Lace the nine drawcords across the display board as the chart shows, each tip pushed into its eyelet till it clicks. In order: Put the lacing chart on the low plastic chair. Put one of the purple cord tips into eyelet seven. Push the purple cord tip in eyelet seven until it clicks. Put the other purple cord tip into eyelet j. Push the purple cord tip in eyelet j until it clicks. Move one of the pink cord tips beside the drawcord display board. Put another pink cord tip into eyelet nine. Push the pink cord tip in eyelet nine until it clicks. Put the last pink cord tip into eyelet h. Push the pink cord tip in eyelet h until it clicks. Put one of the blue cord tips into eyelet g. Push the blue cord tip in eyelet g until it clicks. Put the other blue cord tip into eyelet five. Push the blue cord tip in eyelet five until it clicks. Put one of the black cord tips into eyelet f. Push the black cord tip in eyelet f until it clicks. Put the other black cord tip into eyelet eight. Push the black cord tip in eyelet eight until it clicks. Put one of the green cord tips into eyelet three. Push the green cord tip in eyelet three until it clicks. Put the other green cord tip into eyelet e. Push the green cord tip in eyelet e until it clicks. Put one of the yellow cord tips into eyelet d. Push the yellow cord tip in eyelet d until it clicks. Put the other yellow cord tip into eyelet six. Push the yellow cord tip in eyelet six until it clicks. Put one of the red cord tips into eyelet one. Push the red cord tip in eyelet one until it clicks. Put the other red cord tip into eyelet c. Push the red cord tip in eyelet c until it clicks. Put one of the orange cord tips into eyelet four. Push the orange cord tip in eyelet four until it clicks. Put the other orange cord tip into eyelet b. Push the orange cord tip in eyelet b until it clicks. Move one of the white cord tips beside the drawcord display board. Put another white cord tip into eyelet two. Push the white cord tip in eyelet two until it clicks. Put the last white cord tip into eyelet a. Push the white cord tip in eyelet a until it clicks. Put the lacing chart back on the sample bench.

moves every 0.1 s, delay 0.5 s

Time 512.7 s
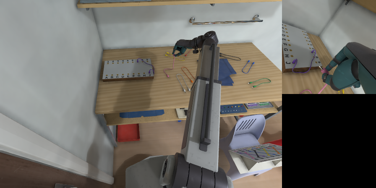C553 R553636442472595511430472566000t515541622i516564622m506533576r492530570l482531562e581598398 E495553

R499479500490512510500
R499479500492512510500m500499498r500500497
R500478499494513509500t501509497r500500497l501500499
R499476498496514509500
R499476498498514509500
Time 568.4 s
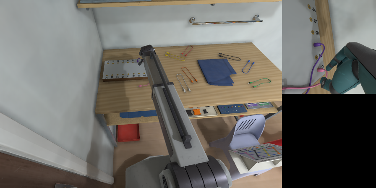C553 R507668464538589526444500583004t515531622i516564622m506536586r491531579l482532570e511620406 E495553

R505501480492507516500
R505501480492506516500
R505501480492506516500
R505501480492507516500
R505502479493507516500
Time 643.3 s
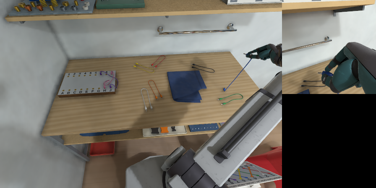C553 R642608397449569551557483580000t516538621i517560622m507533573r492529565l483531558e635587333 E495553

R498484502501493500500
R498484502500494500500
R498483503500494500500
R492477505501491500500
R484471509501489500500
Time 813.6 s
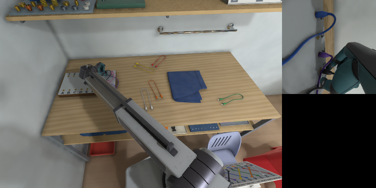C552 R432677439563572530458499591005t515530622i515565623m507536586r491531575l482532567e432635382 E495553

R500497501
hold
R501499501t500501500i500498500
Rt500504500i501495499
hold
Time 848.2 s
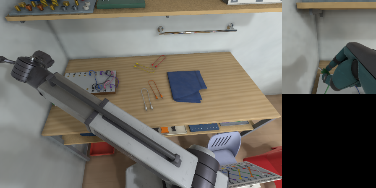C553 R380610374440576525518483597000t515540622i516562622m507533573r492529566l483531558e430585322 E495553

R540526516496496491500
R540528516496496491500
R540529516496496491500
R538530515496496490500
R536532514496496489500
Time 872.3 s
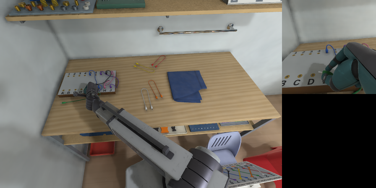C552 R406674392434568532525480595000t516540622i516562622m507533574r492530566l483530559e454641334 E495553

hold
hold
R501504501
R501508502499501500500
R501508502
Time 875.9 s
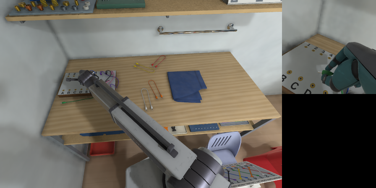C552 R398664405462592505479486597000t516538622i516561622m507533576r492530568l482531561e444620360 E495553

R493498511504489490500
R492498511505488490500
R493499511506488490500
R493499511506489490500t501509497i501493498l501500501
R493499511506489490500t501508497
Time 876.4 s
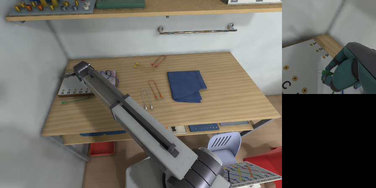C552 R395663411482598503455489589000t516538622i516561622m507533576r492530568l482531561e436616369 E495553

R493499511507488491500t501507498i501494499
R493499510508488491500i501493499
R493499510508488491500t501509497i501492498m500500499l501500500
R494499511508488492500i501490498m500500498r500500497l501500499
R494499511509488493500i501492498
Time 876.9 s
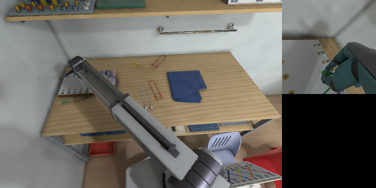C552 R391662418502599513433492574000t516539622i516562622m507533576r492530568l482531561e429614375 E495553

R494499510509487493500t501510496i501491498m500499498r500500496l501500499
R494499510509487493500t501511496i502490498m500499497l501500499
R494499511510488494500t501513495i502489497r500499497l501500499
R494499510511488494500t501514494i502488497m500500497r500499497l501500499
R495498510511487494500l501500499
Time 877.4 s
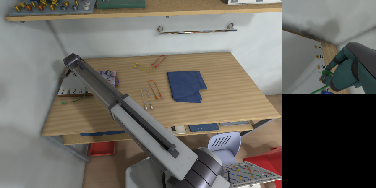C552 R387662423513595528418494557000t516539623i516562622m507533575r492530568l483531560e424614379 E495553

R495499510511487495500
R495502510511487496500
R495508510511488497500
R496516509510489498500
R498523507507492498500
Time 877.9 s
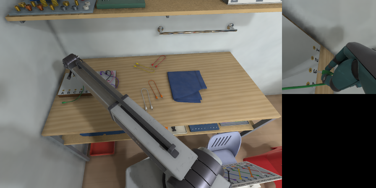C552 R383661429515586549406497534000t516539622i517561622m507533571r492529565l483531557e421616381 E495553

R499525504504496499500t501512495i501490497m500500499
R500520501t500508497i500493498m500499500
R501513500t500507498i500494499m500500503r500501500l501500503
Rm500500504r499501502l501500504
Rm500501504r499501503
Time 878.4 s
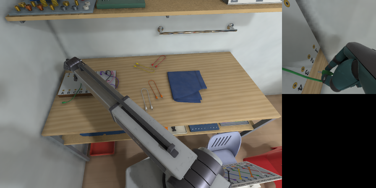C552 R380667435507573568401500511000t516539622i517561622m507533570r492529564l483531557e422625383 E495553

Rm500501503l501500503
R501500500
hold
hold
R500499500
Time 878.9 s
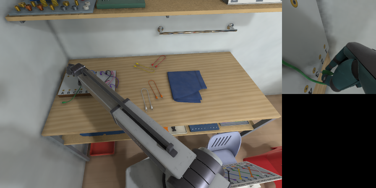C552 R380674435507572569400500510000t515538623i516562622m507533573r492530566l483531559e422631383 E495553

hold
hold
hold
R502501500500499502500
R503502499499499504500
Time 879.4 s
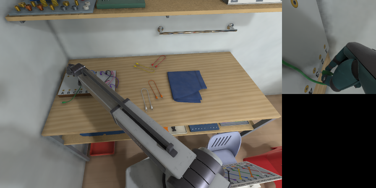C552 R380674435507572569400500510000t515538623i516561622m507533575r492530568l483530560e422631383 E495553

R502504499499500503500
R501506500
R501505501
R501503501
R501503500t501509497i501495499m500500502l501501502
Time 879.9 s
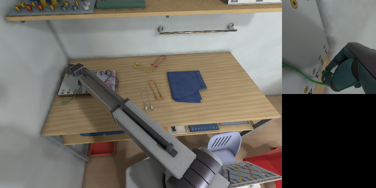C552 R380674435505572569400498509000t515538623i516561622m507533575r492530568l483530560e424632383 E495553

R501503500
hold
hold
hold
R501501501t502511496i501491498m500500499l501500500
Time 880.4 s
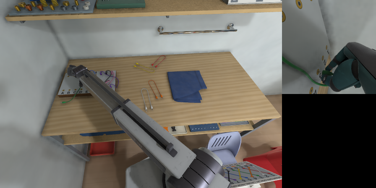C552 R380676435504573568401496509000t515538623i516561622m507533575r492530568l483530561e424635383 E495553

R502502502t502512495m500499497r500499496l501500498
R502502502t502513495i501489498m500499496l501500497
R501503501t502515494i502487497m500499496r500500496
R501503501t502517493i502485496m500500497r500500496
R501503501t503519492i503483495m500500498l501500499
R502503501t504521490i503481494m500500498
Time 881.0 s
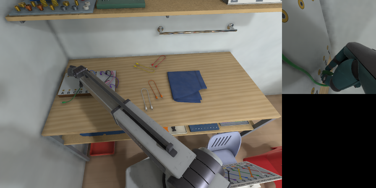C552 R380677435504573569401496509000t515539623i516561622m507533576r492530568l483531561e424635383 E495553

R502503501t504523489i504479493
hold
Rt504521490
R501502501500500500500i501477492
hold
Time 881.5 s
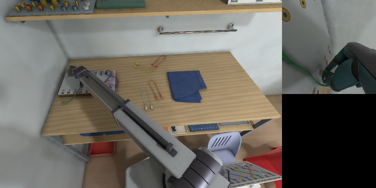C552 R380678435504573569401496509000t515540622i516561622m507533571r492529564l483531557e424636383 E495553

R502501501t505523488i501474490
R502499502t507525487i504472490
R501498502t505520491i503479493
Rt501507497i501493498r500500499l501500500
Rt499501499i501501500r500500501l500500501
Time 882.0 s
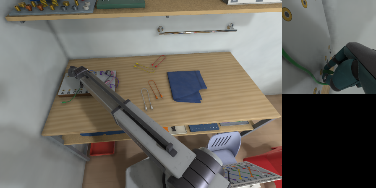C552 R380678435503573569401496509000t514541622i518562622m507533570r492529564l483531557e424637383 E495553

Rt499500499i500501500r499500500l500500501
Rt499500499i500501500r499500500l500500501
Rt499500500r500500499l501500500
Rt499498500i499503501l501500500
R500496501500500499500t499496500i499504501
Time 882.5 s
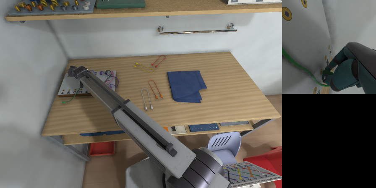C552 R380678435503573569401496509000t515540622i517562622m507533570r492529564l483531557e424636383 E495553

R500494501500500498500
R500494501500500497500t501495500i499500500m500501507r500500503l500500505
R500494501500500497500t501496500i500498500m500501506r499501506
Ri500497499m499502512l500501509
R500498500t501498500i500497500m499502506r499499506l500501505
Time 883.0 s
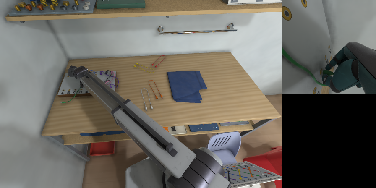C552 R380678435504573569401496509000t514538622i516566623m507533570r492529564l482530557e424635383 E495553

Rm500503505r500500506
Rt501503500m500502506r500502507l500502507
Rt500504500i500498500
Rt500504500i501496499l500501505
Rt500504500i501495499
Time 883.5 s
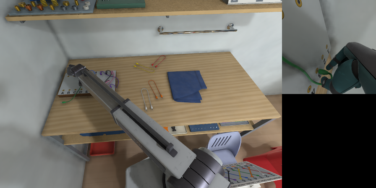C552 R380675435507572569400500509002t514532622i516565623m507534579r492530570l482531563e422633383 E495553

Rt500503500m500500501
Rt500503500i499503500
Rt500503500i499504501
Rt500504500
Rt500504500i500503501
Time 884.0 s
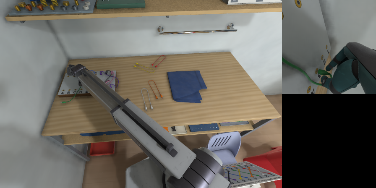C552 R380675435507572569400500509000t515535622i516562622m506536586r492532578l482532570e422633383 E495553

Rt500504500i500499500
Rt500505500i501496500
hold
Rt500500499i501495499
Rt500506497
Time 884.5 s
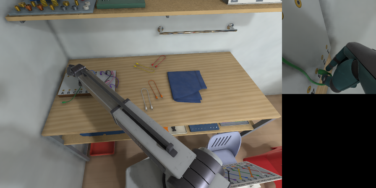C552 R380675435507572569400500509000t515539622i515564623m506536587r492532579l482532571e422633383 E495553

Rt501513495i501491498m500498496r500499496l501500497
Rt501516493i501489497m500498496l502499496
Rt501515494m500498496r500499496
R502500501t501515494i502488497m500498496r500499496l502499496
Ri502487497m500498496r500499496l501499496
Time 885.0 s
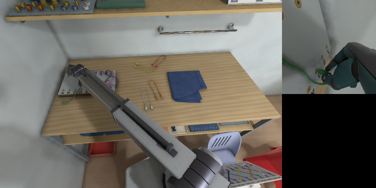C552 R380675435507572569400500509000t515539623i516561622m506537587r492532579l482532571e422633383 E495553

R502500501m500498496r500499496
R501501501t501517493i502486496m501498496r500499496l501499496
R501502501t502518492i503485495m501498496r500499496l501500496
Rt502520492i503484495m501498496r500499496
R502503501t502523490i503481494m500498496r500499496l500500498
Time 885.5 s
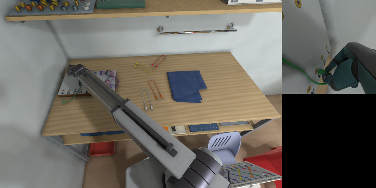C552 R380675435507572569400500509000t515541622i516560622m506536585r492530574l483531565e423633383 E495553

R502504501t503525488i503478492m500498496r500499496l500500498
R501505501t503528486i504476490r500500496
R501506501t504530484i505474489m500498496l500501499
R502506502t504530485r500500497l500501499
R502506502m500499496
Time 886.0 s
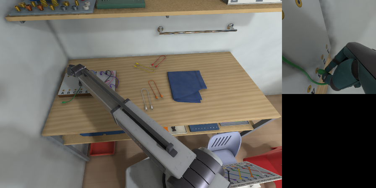C552 R380675435506572569400500509000t515541622i517559622m507536583r492529569l484530560e423633383 E495553

R502507502
R502508502
R503509502m501499496
hold
hold
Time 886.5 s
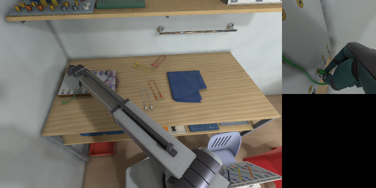C553 R379680431506572569400500509000t514541622i516558622m506536582r492529565l483531557e422638380 E495553

hold
Rm500499496
hold
R502503502t504525487i504476491m500499497r499501500l500500502
R502501502t503511494i502487496m500499501r499500503l500501504
